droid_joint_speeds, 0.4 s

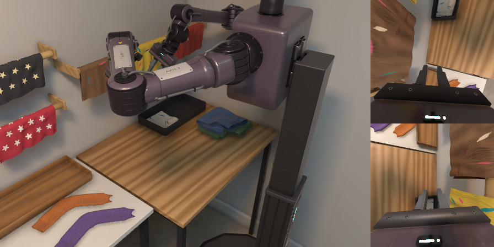R joints 76 31 -72 107 -80 -30 65, 529 -21 1198, 45 24 -86, 89 -3 46, 24. L joints 78 63 -76 114 -65 -13 41, 534 187 1197, 44 -28 -86, -89 3 -46, 24. Torso joints 944. Base. Camera -278 1060 1822, 43 -72 -54, -85 -52 3

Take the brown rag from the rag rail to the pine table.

[0.71, -0.16, -0.32, -0.14, -0.02, 0.54, 0.39, 0.78, 0.33, -0.05, 0.16, -0.29, -0.40, 0.42, -0.15, 0.78, -0.002, 0.000, 0.000, 0.000]
